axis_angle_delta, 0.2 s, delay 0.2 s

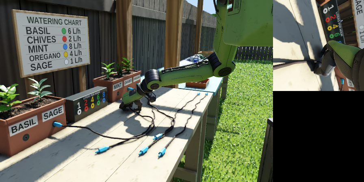R 400 -460 -2, -2 -51 -86, 100 0 -2, 11, tips 17 28 106, 18 64 106, 6 44 70, -10 40 65. Base. Camera 308 523 370, 7 -96 -26, -100 -7 0

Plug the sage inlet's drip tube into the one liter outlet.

position: 0.0 -0.2 0.2; rotation: -0.96 0.21 -0.20 0.3; gripper: 2.1; thumb: 0.0 -0.6 0.1; index: -0.1 0.6 0.2; middle: 0.0 0.0 0.5; ring: 0.0 0.0 0.0
base: 0.0 0.0 0.0
